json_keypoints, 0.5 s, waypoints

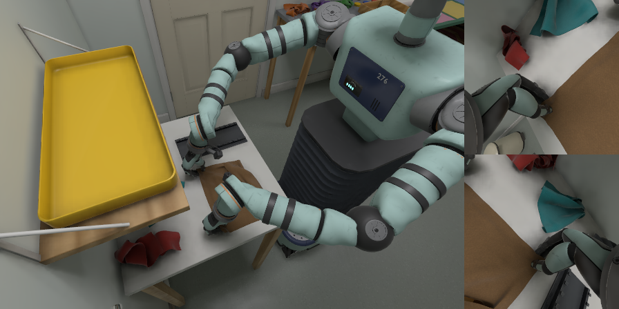R 586 -98 22, -35 0 -94, 94 0 -35, 11, tips 13 29 104, 18 51 106, 3 53 105. L 589 107 21, -35 0 -94, -94 -1 35, 10, tips 12 -29 105, 19 -52 106, 3 -51 106. Base. Camera 676 337 709, -26 -53 -80, -91 40 3
{"right": {"points": [627.9, -97.6, 134.6, 571.7, -98.1, 27.5, 600.8, -98.1, 16.7], "thumb": [12.7, 28.5, 104.1], "index": [17.9, 51.4, 105.6], "middle": [3.5, 52.9, 105.3]}, "left": {"points": [631.9, 106.8, 133.4, 575.3, 106.9, 26.5, 603.4, 107.2, 15.9], "thumb": [12.3, -29.0, 105.1], "index": [18.5, -51.8, 106.1], "middle": [2.6, -51.4, 105.7]}, "base": [0.0, 0.0, 0.000]}

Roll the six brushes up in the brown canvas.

{"right": {"points": [617.5, -97.8, 146.9, 567.3, -97.6, 35.5, 611.6, -97.6, 24.9], "thumb": [12.7, 20.5, 104.6], "index": [17.9, 58.4, 105.6], "middle": [3.5, 57.9, 105.3]}, "left": {"points": [620.7, 106.8, 146.0, 570.0, 106.4, 34.9, 614.2, 106.8, 24.0], "thumb": [13.3, -20.0, 104.1], "index": [17.9, -57.7, 105.1], "middle": [3.8, -59.2, 104.2]}, "base": [-0.1, 0.0, 0.000]}
